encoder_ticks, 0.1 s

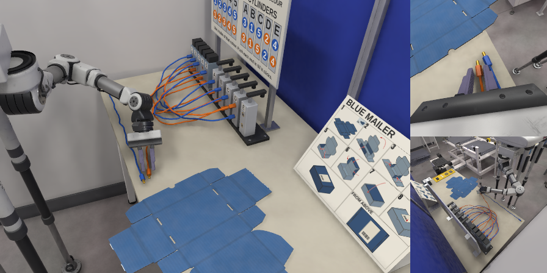R joints -77 76 107 132 78 57 52, 550 -107 22, -11 -69 -72, -99 14 1, 22. Torso joints 649. Base. Camera 447 -968 847, 26 73 -63, 94 -33 0
1171,2909,3260,3545,2933,2691,2642,22,649,0,0,2048

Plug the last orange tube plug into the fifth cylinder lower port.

1174,2904,3270,3542,2943,2684,2642,22,649,0,0,2048
